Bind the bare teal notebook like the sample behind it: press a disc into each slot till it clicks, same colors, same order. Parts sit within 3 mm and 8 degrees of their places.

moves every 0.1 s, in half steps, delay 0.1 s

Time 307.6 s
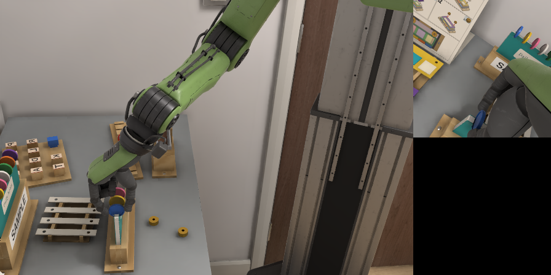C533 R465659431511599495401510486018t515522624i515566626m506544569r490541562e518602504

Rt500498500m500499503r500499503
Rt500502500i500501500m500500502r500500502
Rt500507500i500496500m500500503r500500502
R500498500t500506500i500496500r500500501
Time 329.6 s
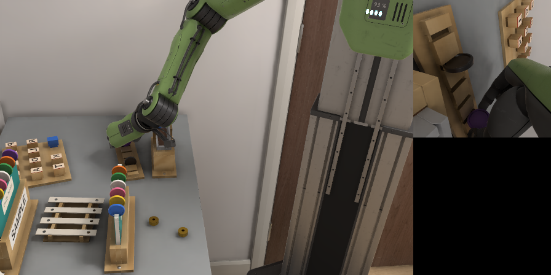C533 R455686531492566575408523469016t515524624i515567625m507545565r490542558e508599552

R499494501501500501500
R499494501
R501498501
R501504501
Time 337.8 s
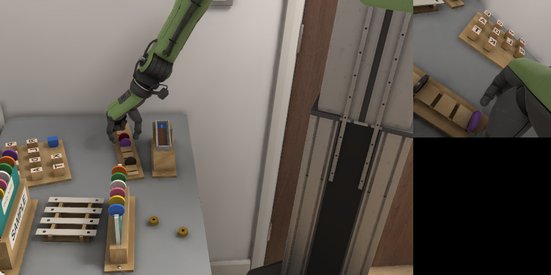C533 R455684532505600505405506470026t515519624i515576626m506543574r490540566e513574557

Rt500504500i500495500
Rt500504500i500494500
Rt500504500i500494500
Rt500504500i500494500
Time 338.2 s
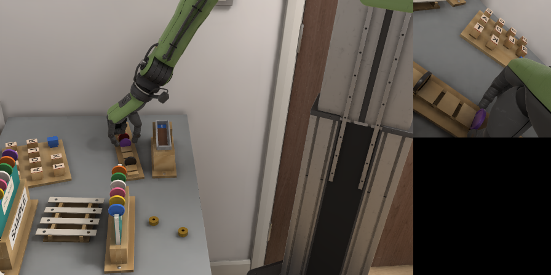C533 R455686532505600505405506470018t515523624i515569626m506543574r490540566e514577556

Rt500501500i500498499
Rt501505499i501493498m500500499r500500499
R500496500t501510498i501489497m500500497r500500497
R499480501t501513497i501487497
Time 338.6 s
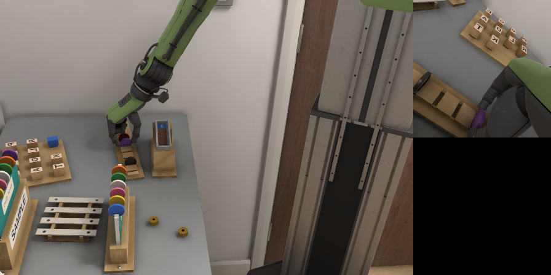C533 R455686532505600505405506470016t515524624i515567625m506543574r490540566e514576556

R499462496501500499500m500500497r500500497
R497450472501502499500t501514497i502488497m500500497r500500497
R496444448501504501500m500500497r500500497
R498442424501504504500m500500497r500500497
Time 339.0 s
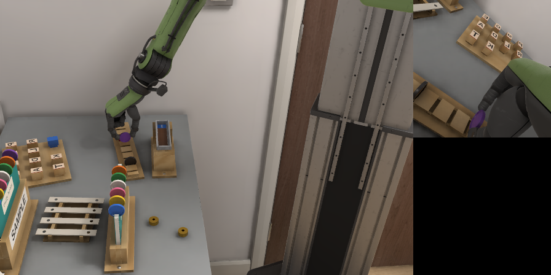C533 R454679530505600506405507471015t515524624i515566625m506544570r490540562e509569559

R502442411501504507500
R510448404500506508500m500500497r500501497
R515454401498508510500
R520458400497508511500m500500497
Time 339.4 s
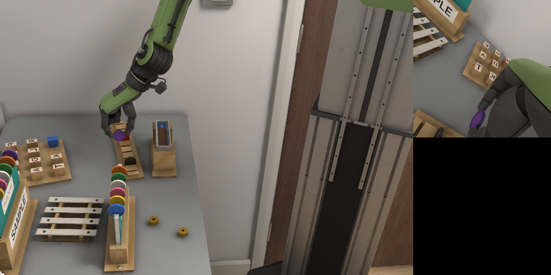C533 R454667512501600506403502474015t515525624i515566625m506544567r490541558e502562557

R520460400498508510500r500501499
R520462400497508508500
R518464401497508506500m500501499r500501499
R517472408497508503500
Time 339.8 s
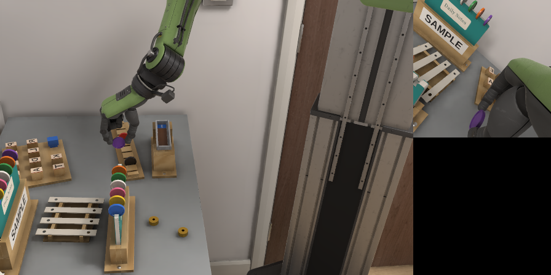C533 R458658490493600505402494480015t515525624i515566625m506544564r490542557e504570552

R512478418497506500500
R508488436499506499500
R506498455500506497500
R505504476
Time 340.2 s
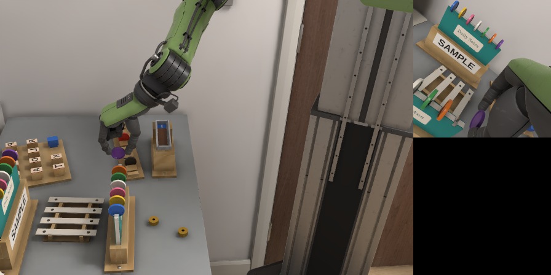C533 R461653472493600504401493486015t515525624i515566625m506545563r490542556e508583543

R501502493
R500500500
hold
R500502500500500500500
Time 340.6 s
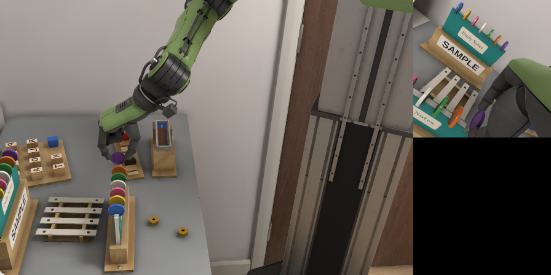C533 R461654469494600504401495487015t515525624i515566625m506545563r490542556e510586540

R501508499499498499500
R503516500
R503520500500498497500
R500520500
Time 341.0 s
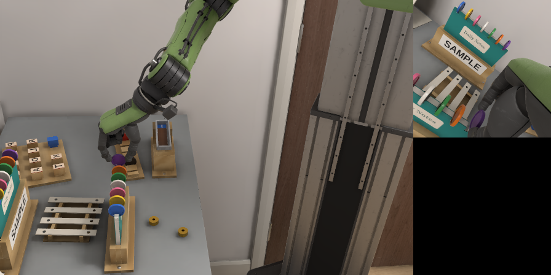C533 R461655469495600503401495486015t515525624i515566625m506545563r490542556e511587540

R500514500500500497500
R500510500
hold
hold
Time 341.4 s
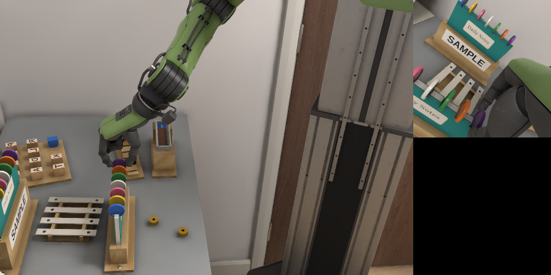C533 R461659469497600503401497486015t515525624i515566625m506545563r490542556e512589539

hold
R499504501t502516496i502485496r499501500
R499506501t502520494i503481494
R497508500t502521494
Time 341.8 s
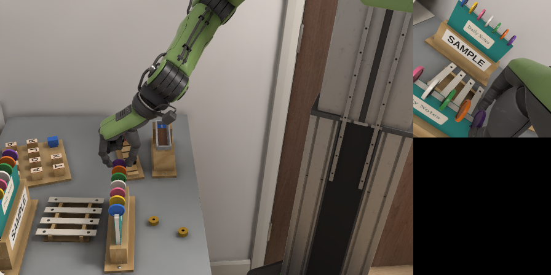C533 R461659469497600503401497486015t515525624i515566625m506545563r490543556e512589539

R496510501i503480493
hold
hold
hold
hold
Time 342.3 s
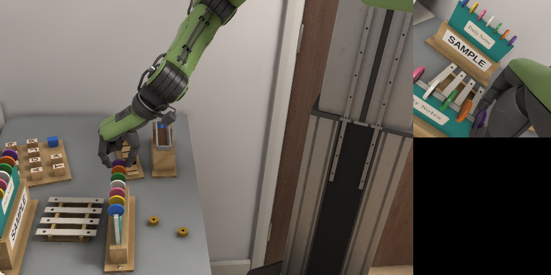C533 R461659469496600503401497486015t514525624i515566625m506545563r489543556e512589538

R500498503
R501488504500500500500
R500490503
R500494500500500500500
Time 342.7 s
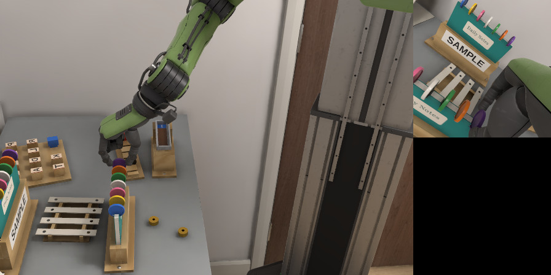C533 R461658469496600503401496486015t514525624i515566625m506545563r489543556e512588539

hold
hold
R500492500500500500500t503519495i503482495
R500488500499500501500t503517495i503483495
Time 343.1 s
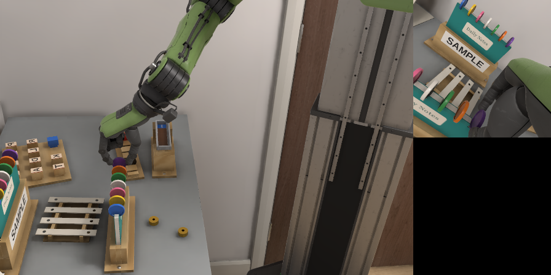C533 R461657469496600503401496486015t514525624i515566625m506545563r489543556e511588539

R500484500t502516496i502485496
R500484500501500501500t502515496
R501490501501500501500i502486496
Rt501514497
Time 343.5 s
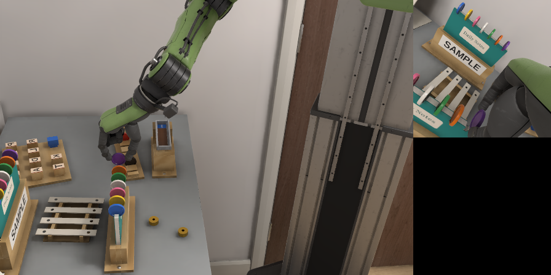C533 R461654469494600503401495486015t515525624i515566625m506545563r489543556e510586540

hold
Rt501513497i502486496
hold
hold
R501508499499498499500t501511497i502489497
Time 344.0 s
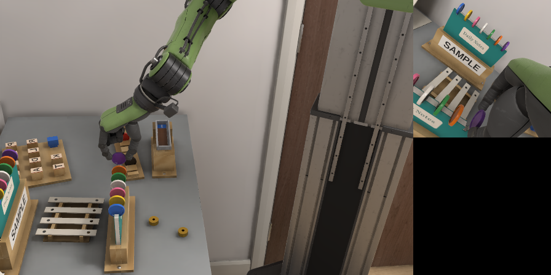C533 R461654469494600503401495486015t515525624i515566625m506545563r489543556e510586540

R501514499t500509498i501491498
R501518499t500508498i501492498
R500518500500500497500t500507499i501493499
R500516500t500506499i501494499m500500501r501499501
